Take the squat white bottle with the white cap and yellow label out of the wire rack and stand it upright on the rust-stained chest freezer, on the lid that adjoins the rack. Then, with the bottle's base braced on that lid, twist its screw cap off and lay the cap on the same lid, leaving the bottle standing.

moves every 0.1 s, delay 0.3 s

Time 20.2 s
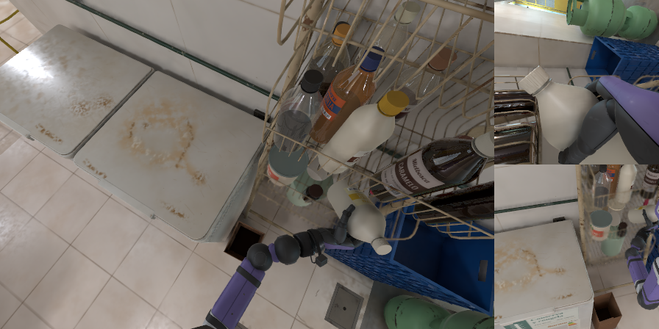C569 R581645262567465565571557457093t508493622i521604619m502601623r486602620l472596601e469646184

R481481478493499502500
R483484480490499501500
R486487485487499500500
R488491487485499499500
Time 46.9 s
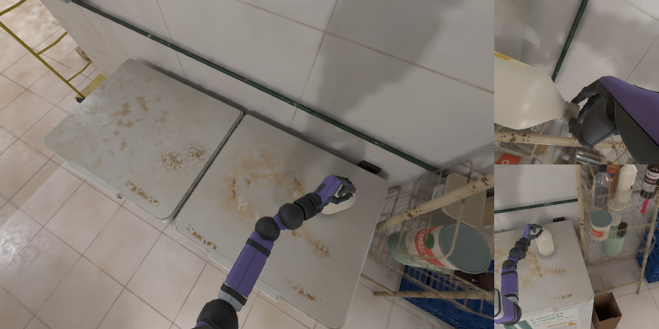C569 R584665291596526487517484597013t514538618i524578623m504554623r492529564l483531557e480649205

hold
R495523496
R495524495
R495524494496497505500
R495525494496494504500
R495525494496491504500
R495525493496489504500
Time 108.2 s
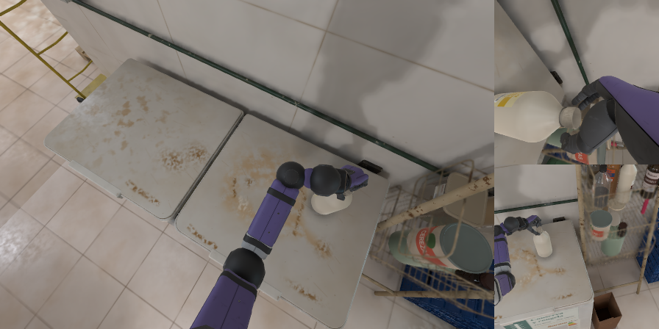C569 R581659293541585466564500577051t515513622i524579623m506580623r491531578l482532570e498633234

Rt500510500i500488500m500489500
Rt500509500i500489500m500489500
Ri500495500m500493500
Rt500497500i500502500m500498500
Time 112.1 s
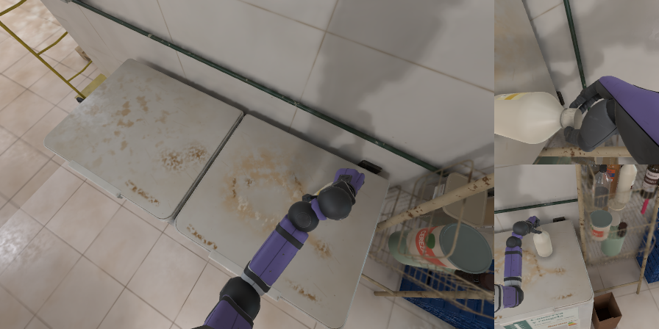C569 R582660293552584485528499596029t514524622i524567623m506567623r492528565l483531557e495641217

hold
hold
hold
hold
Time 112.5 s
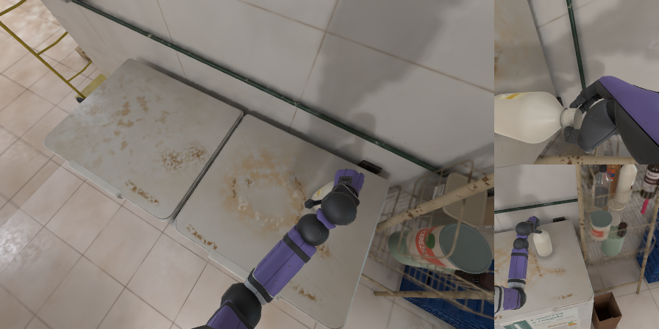C569 R582660293553584490521499598029t514524622i524567623m506567623r492528565l483531557e496642213

hold
R498506497t503512497i499494499m500494498r500500499
R498505497t499500500i500499500m500501500r500500501
Rt500499500i500501500m500502500r499500500
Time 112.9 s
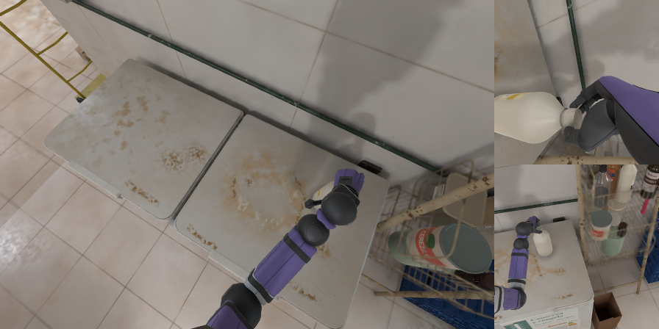C569 R582660293553584490520499598029t514524622i524567623m506567623r492528565l483531557e496642213

R498503498t500497500i500502500m500502500r500500499
R500496499t501496500i500504500m500503500r500500499
R500490500t501492500i500509500m500507500r500500503l500500502
R501487500t501486500i500517500m500517499l499500508
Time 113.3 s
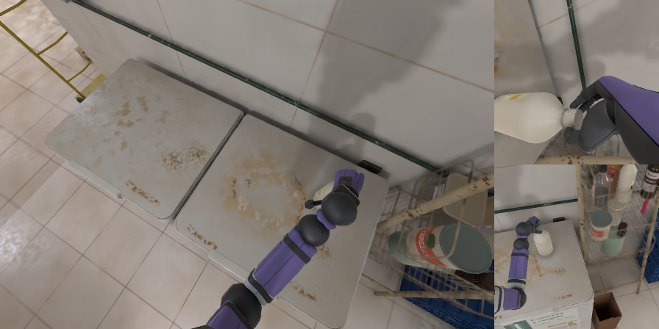C569 R581661293552585490520499598032t513523622i524568623m506571623r492528566l483531557e496642213

R501486500i500515500m501518498r499502506l500500506
R501490500m501513498r499502506l500501508
Rm500503500r500501505l500501505
Rm500497501r500501504
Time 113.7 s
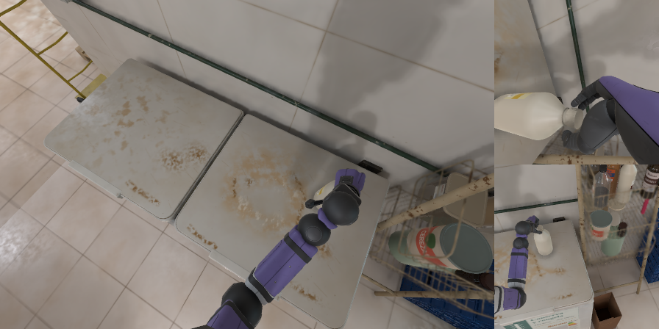C569 R581657293552585489520500598057t515512622i524582623m506585623r492528569l482531561e497641215

Ri500501500m500495501r500501503l500501502
R500500501t500501500i500499500m500496500r500501503l500501504
R504500503500500502500t501504500i500497500m500498500r500501501l500500503
R508501505500500504500t500502500m500497500r500500501
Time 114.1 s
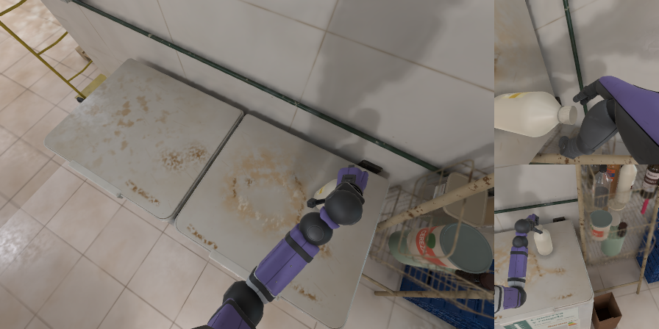C569 R581655293552585489521500598068t515507622i524587623m506591622r492530575l482532567e497641215

R511503506500501504500t501506500i500497500m500496500r500500499
R508505506501501504500t501515498i500493500m500491499r500499496l501499497
R505507504501500503500t500502500i500498500m500496500r499500500l500500501
R504508501501500502500t500503500i500497500m500497500r500500499l500500501
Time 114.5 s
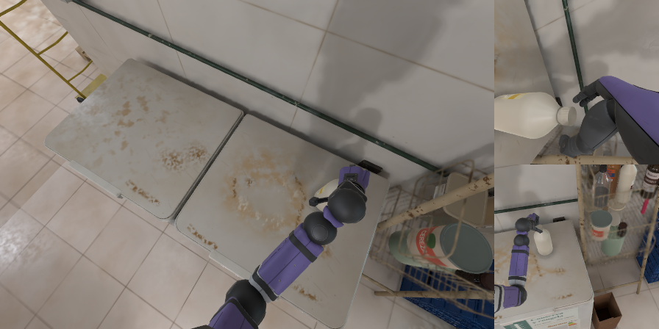C569 R583655294550586489521500598062t515510622i524585623m506587623r492531578l482532570e499640216

R501507501t500512498i499491500m500492499r500499497l501500499
R500505501t500500501i500498500m500498501r500500501l500501501
R500503500t500506499i500495500m500494500r500500499l501501500
Rt499492501i501504500m500503501r500501502l500501502
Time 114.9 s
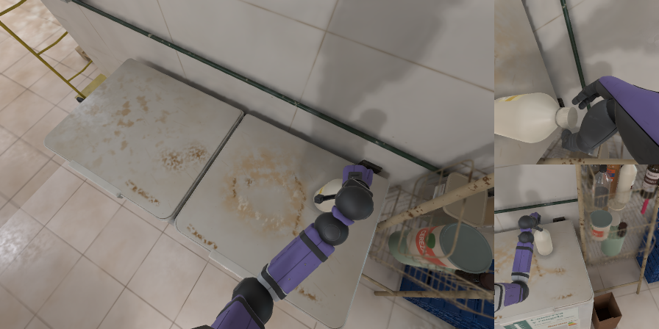C569 R585658296546588490521500598050t515516622i524581623m506581622r491531577l482532570e503639217

Rt500495500
Ri500503500
Rt500503500i500494500m500495500
Rt500511500i500489500m500488500
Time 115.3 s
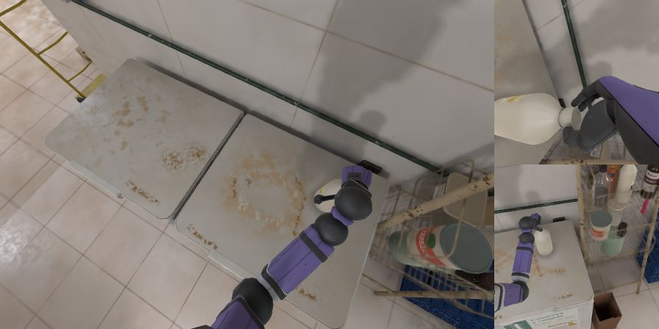C569 R586659296546588490521500598040t515522621i523576623m506576623r492531577l482532569e503639217

Ri500488500m500488500
Rt500509500m500494500
Rt500499500i500496500m500500499
Rt501503499i499496499m500499499r500499497l501500499
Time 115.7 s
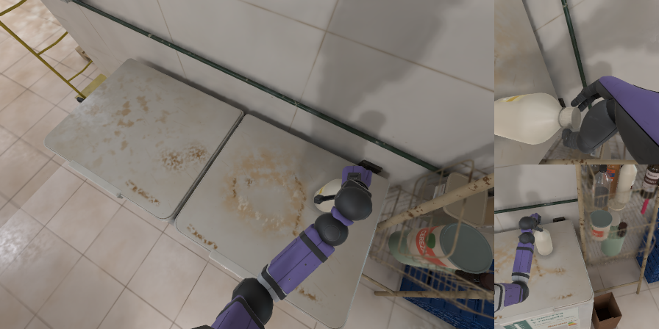C569 R586659296546588490521500598038t515521622i524573623m506573623r492532578l482532570e503639217

Rr500499496l501499497
Rt501507498i499494499m500495499r500499496l501499496
Rm500496500r500499496l501499496
Rt501506499r500499496
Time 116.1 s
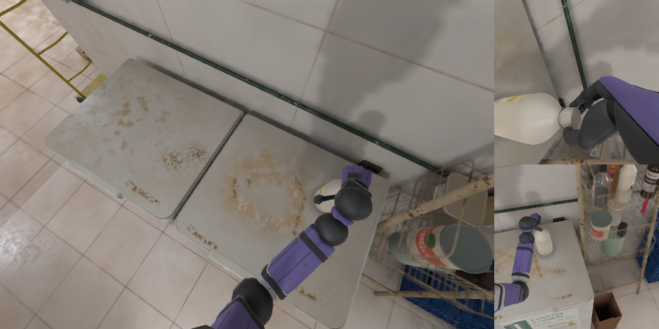C569 R586659296546588490521500598031t515523622i524569623m506568623r492531577l482532569e503639217

R500500500r500499496
Rt501509499i499494499m500496499l501500499
R500499500t501511498i499493499r500499496l501500497
R500497500t501512497m500495498r500499496l501500497
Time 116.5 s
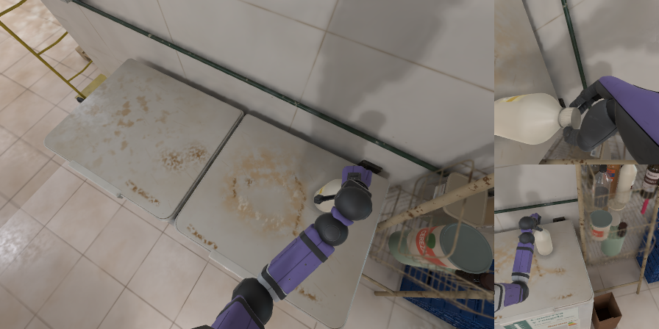C569 R586659296546588490521500598030t515523622i524568623m506567623r492530573l483531565e503639217

R500495500i499492499r500499496l501500497
R500494500t501511497r500499496l501500497
R500494500r500500496l501500497
R500494500
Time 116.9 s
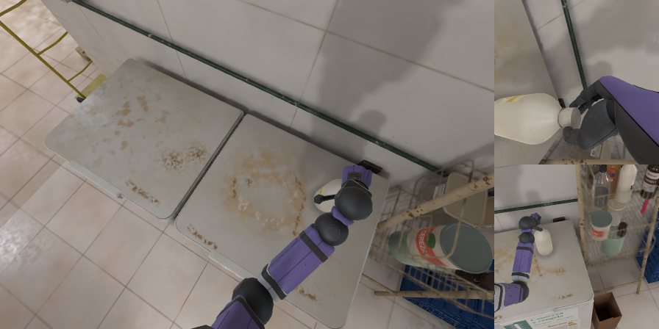C569 R586659296546588490521500598030t515523622i524568623m506567623r492529569l483531562e503639217

R500494499
R501494499r499500497l500500499
R501494499
R500494501
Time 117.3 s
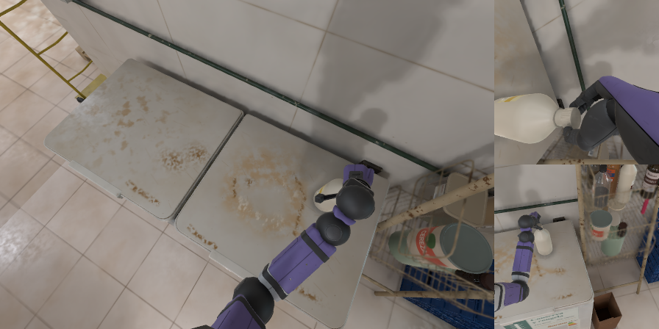C569 R585656296546588490521500598029t515523622i524568624m507567623r492529566l483531558e503638217

hold
R500498500
hold
hold
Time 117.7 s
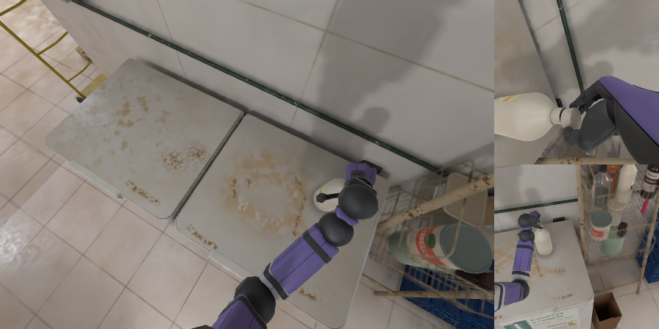C569 R586654296546588490521500598029t515523622i524567623m507566623r492528564l483531556e504638218

R495498505500499500500
R490496511501498500500
R484495518502498499500
R480498522502497499500
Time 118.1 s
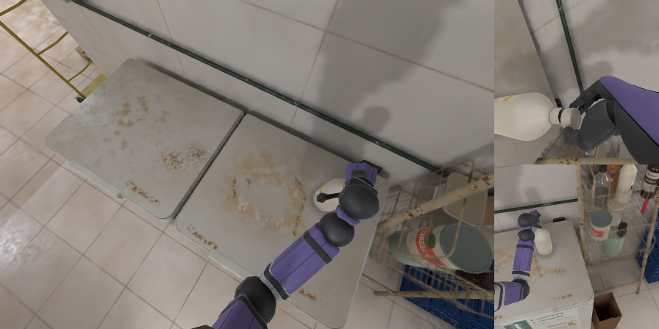C569 R586653296546588490521500598029t515523622i524567623m507566623r492528564l483531556e504638218

R475508526503496498500
R475520525503496498500
R476535520503496499500
R481543514503496499500
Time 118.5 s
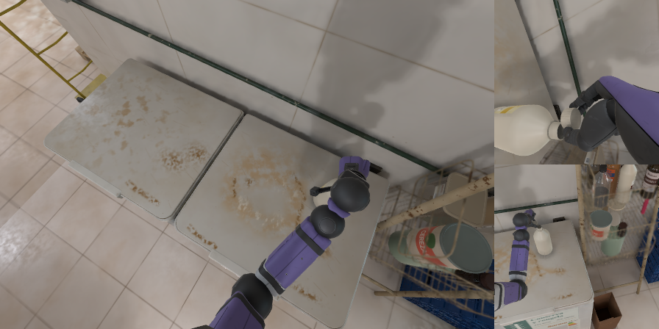C569 R578652303547588494517497598029t515523622i524567623m507566623r492528564l483531556e500638220

R483549507502496500500
R483550502501497500500
R485549496499498501500
R484548490497499501500
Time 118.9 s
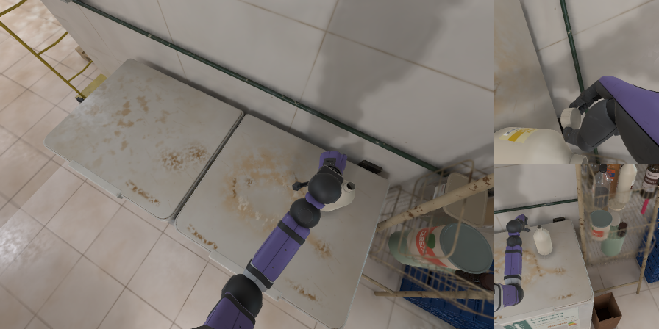C569 R570666311549587500512493599029t515523622i524567623m507566623r492528564l483531556e494641217

R483545484496500500500
R480542479496501500500
R478539474497503501500t503511498i500494499
R477536473498505501500
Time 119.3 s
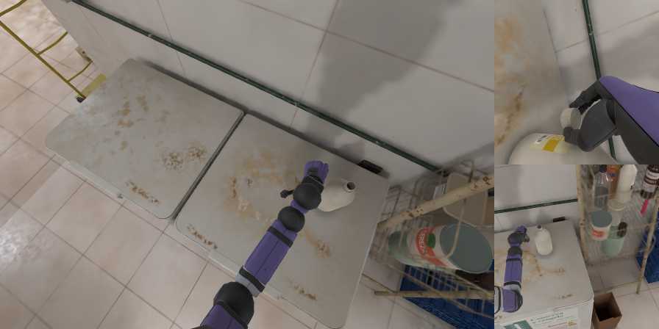C569 R564684310548588499510495599029t515523622i524567623m507566623r492528564l483531556e491643213

R477535475499506501500
R481532480500506501500
R488527487500505501500
R494521493500503501500
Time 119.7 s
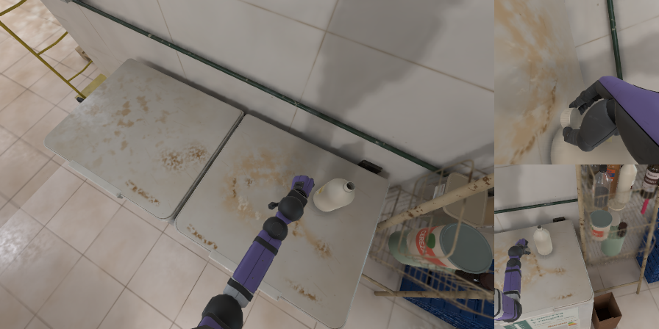C569 R556701299548588494514500599029t516522622i525567623m507566623r492528564l483531556e484645206

R499513499
R500509500
R500505501
hold
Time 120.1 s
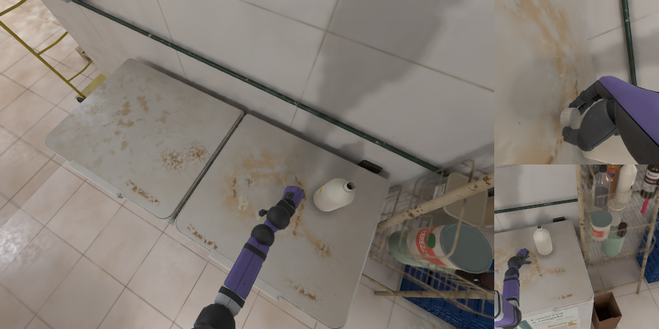C569 R550712293546588490520500598029t516522622i525567623m507566623r492528564l483531556e480646201

hold
hold
Rt501512497m499497499
R500501500
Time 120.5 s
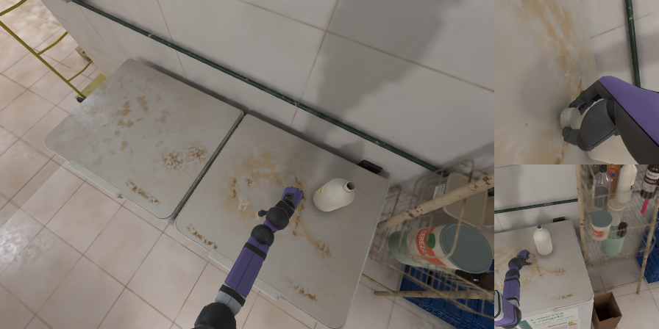C569 R550715293546588490521500598029t516522622i525567623m507566623r492528564l483531556e481646202

R500503500
R500504500
R500504500
R500504499
R500503500
R500500500
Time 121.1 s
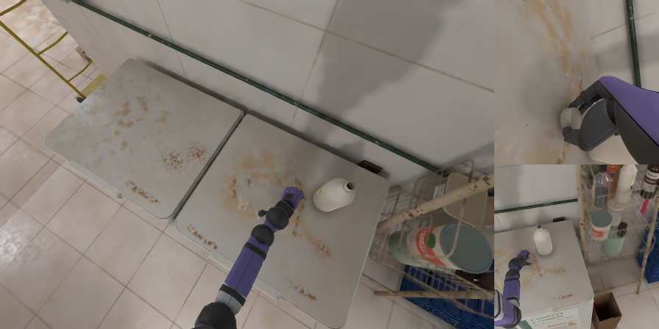C569 R550716293546588490520500598029t516523622i525567623m506566623r492528564l483531556e481646202

hold
hold
hold
hold
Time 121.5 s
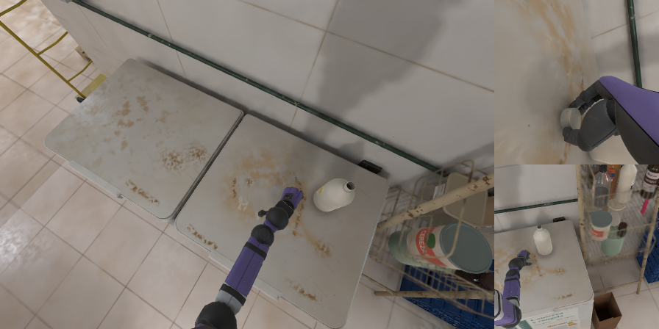C569 R550716293546588490520500598029t515522622i525567623m506566623r492528564l483531556e481646203

hold
Rt501509498i499495499m500498499
R500500499t500504500i499498500m500499500r500500499
Rt500499500i500501500m500501500r500500501
Rt500498500i500502500m500502500r499500500
Rt500497500i500503500m500503500r500500499
Rt500496500i500504500m500504500r500500499
Rt500491499i500514499m500512500r500501505l500500502
Rt500495499i500512499r500501506l500500508
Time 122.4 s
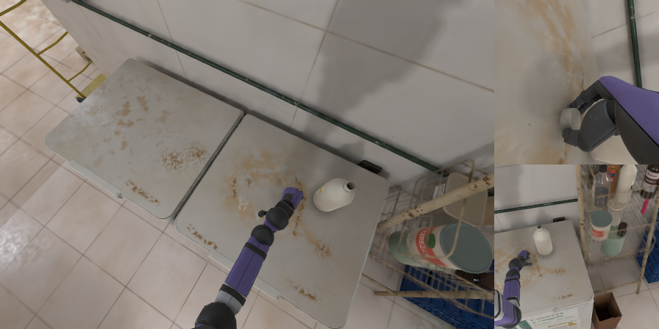C569 R550716293546588490521500598033t515520622i524569624m506568623r492528564l483531557e481646202

Rt500499500l500500506
Ri499501500r500502508l500501509
Rt500501500m500502500r500501505l500501505
R500496500l500501504
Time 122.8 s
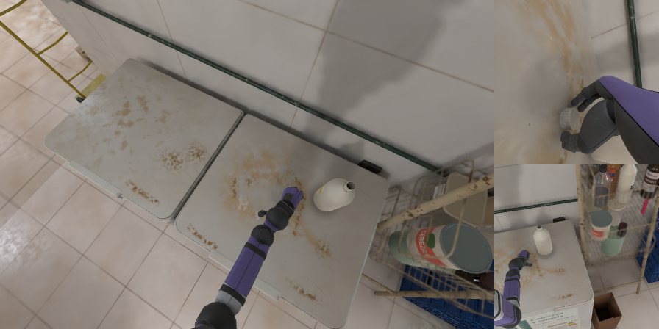C569 R550716293546588490521500598050t515514622i524580623m506578623r492529568l482530559e481646202

R499491499t500497500i500502500m500503500r499501503l500501502
R498483499l500501502
R496476498t500495500i500504500m500504500l500501502
R492469497501500499500l500501502
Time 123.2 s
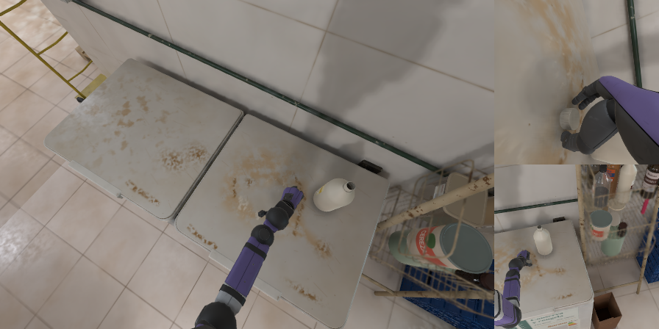C569 R550716293546588490521500598051t515515622i523581623m506581623r492530575l482531567e481646202

R486467493501500497500t500497500i500503500m500503500
R480464492502500496500t500497500i500503500m500503500
R476462491503500496500t500496500i500504500m500504500
R475461491504500496500t500496500i500504499m500504500
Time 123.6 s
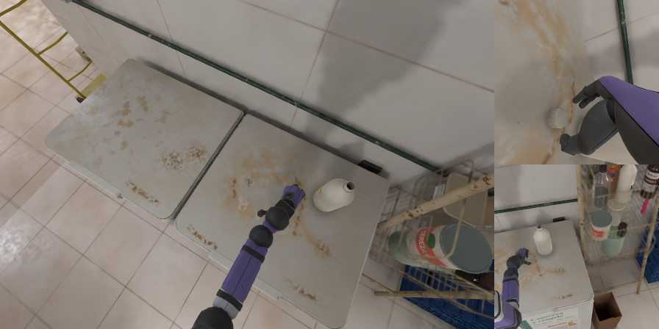C569 R548705292546588491521499598060t515510622i524585623m506585623r491531578l482532569e477646197

R474461490504500495500t500496500m500503500
R475461491504500495500t500496500i500504499m500504500
R475463491504500495500
R481470493503501496500t500497500i500503499m500503500
